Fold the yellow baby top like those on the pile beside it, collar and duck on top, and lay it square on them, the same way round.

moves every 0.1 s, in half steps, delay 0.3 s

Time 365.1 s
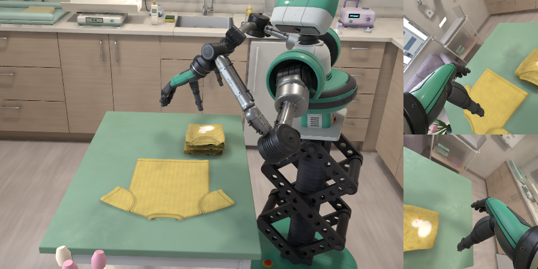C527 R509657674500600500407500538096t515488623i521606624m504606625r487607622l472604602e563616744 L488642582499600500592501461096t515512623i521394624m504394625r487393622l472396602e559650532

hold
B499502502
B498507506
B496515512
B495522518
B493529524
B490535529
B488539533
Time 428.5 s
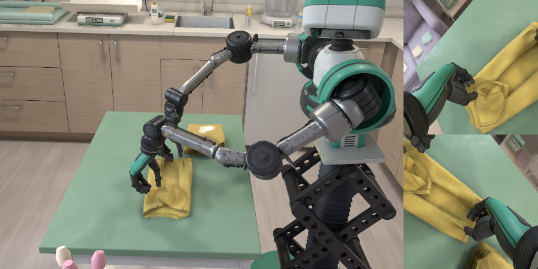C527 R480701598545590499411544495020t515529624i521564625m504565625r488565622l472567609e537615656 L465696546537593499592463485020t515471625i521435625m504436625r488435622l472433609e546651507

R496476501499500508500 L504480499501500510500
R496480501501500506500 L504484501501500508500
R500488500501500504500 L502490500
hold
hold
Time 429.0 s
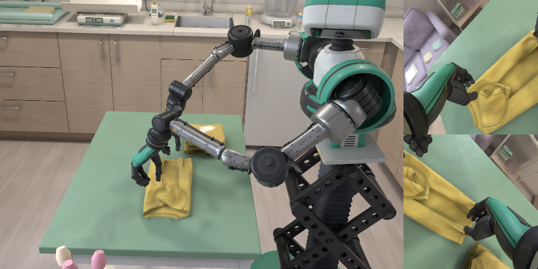C527 R478693598535594499406534495020t515529624i521564625m504565625r488565622l472567609e538610660 L465690546525597500596475485020t515471625i521435625m504436625r488435622l472433609e549653501

hold
R500496502t500493500i500507500m500506500r500507500l500507500e500492498 L500496500500506502500t500505500i500496500m500495500r500495500l500496500
R501492504t500492500i500508500m500508500r500508500l500508500 L502494498500514502500t500508500i500492500m500492500r500492500l500492500
R503490506 L501492496502518502500
R505492507500502500500 L501492496502520502500
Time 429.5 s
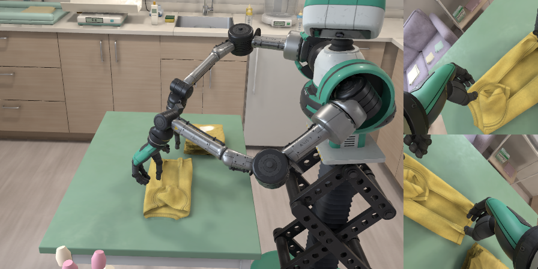C527 R478692598534594500406534495023t515528624i521566625m504566625r487566622l472569609e539609660 L465689546524597500596477483022t515472625i521434625m504435625r488434622l472432609e549653501

R503490508500502502500r500501500 L499492496503522504500i500499500
R503490508 L499490496503524504500
R505490507500500502500 L501490496505526503500
R505488509500502502500 L501490496505528503500
R504486512 L501490494505528503500
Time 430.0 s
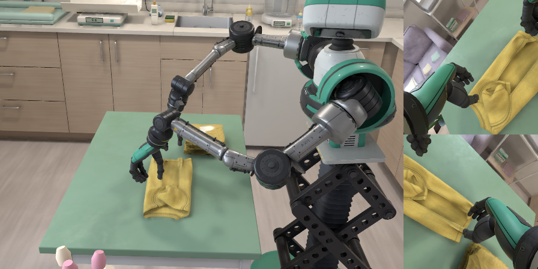C527 R478690600533595499406533496036t515521624i521572625m504573625r487573622l472575609e539608662 L465688545521598497592479467036t515478625i521428626m504428625r488427622l472425609e550652499

R504488512500502502500 L501488494505530503500
R504488512 L501488494505532505500
R506488511 L501490496503532506500
R506486511502500502500 L501490496503532504500
R506486513502502502500 L501490494505534503500
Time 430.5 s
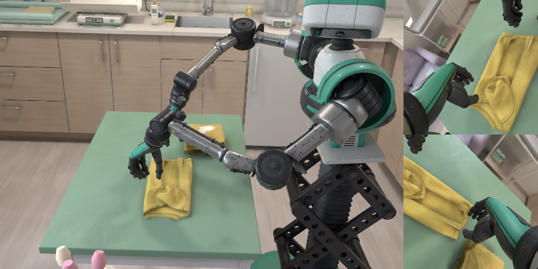C527 R480687603531595499405531497036t515521624i521572625m504573625r487573622l472575609e541605666 L465685543516599496579485440036t515479625i521428626m504428625r488427622l472425609e550650496

R506488513500502502500 L501490494505534503500
R504488514500502502500 L501492494505534503500
R504488514500502502500 L501492496505534505500
R504488516500502502500 L501492496505532505500
R506490513 L501492496505532503500
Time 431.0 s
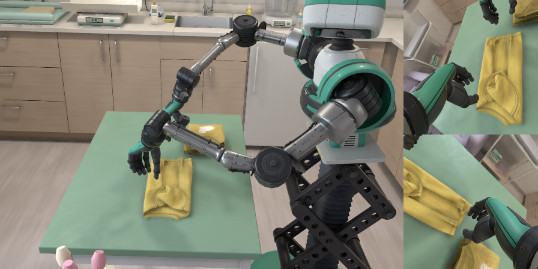C527 R481684606529596499404529499036t515521624i521572625m504573625r487573622l472575609e543603669 L465682542510599495557490418036t515479625i521428626m504428625r488427622l472425609e548648496

R504490514500502502500 L501492496505532503500
R504490514 L501492496503530504500
R504490514500500502500 L501494494503528504500
R504490512500500502500 L499494494503526504500
R504492512500502502500 L501496496502524502500
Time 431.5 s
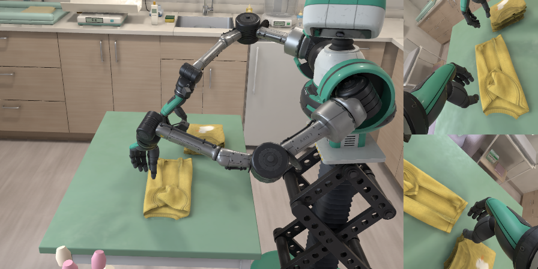C527 R482681610527596499404527500036t515521624i521572625m504573625r487573622l472575609e545602672 L465681541505600497533495406036t515479625i521428626m504428625r488427622l472425609e546646497

R504494512 L502496498502522502500
R503494510 L502496498502520502500
R503494508 L499496496503518504500
R503496508502500502500 L499496496502516502500
hold
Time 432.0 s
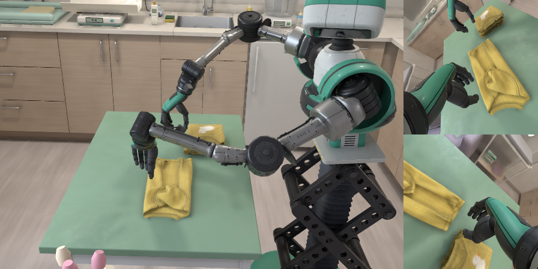C527 R483679613526597499403526501036t515521624i521572625m504573625r487573622l472575609e547601675 L465680540501600498511498401036t515479625i521428626m504428625r488427622l472425609e544643500

hold
L502500500500500502500
R500498500
L500498500500500500500
hold
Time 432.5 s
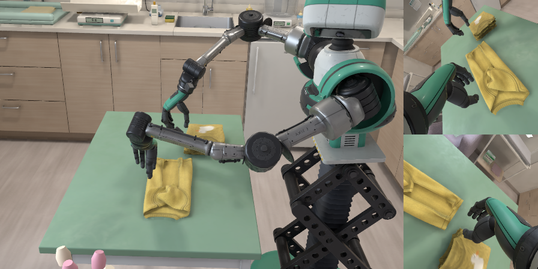C527 R483679614525597500403525501036t515521624i521572625m504573625r487573622l472575609e548601676 L465679539500600500502500400036t515479625i521428626m504428625r488427622l472425609e542641501

hold
hold
R503500495498502498500
R507502489492504497500
R513504478485506494500e500498500
R519506465479510491500e497498496
